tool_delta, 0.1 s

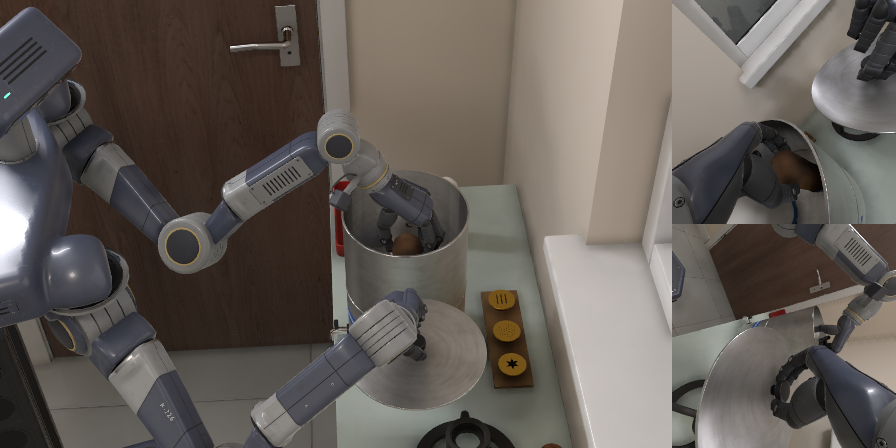R 53 1267 1056, 47 87 17, -34 0 94, 24, tips 15 27 124, 23 64 125, 6 66 125, -10 43 56, -22 41 51. L 54 1276 1266, 0 100 1, -97 -1 26, 41, tips 14 -17 125, 24 -74 126, 7 -74 125, -10 -40 65, -22 -39 59. Base. Camera 1569, -4 69 72, 100 5 0

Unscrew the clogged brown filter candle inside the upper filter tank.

R500500499500500500485t500515496i499495499m500491496r500500500l500500500 L501501500500500449482t504466489i498514496m499513494r500500497l501500497 B500500500
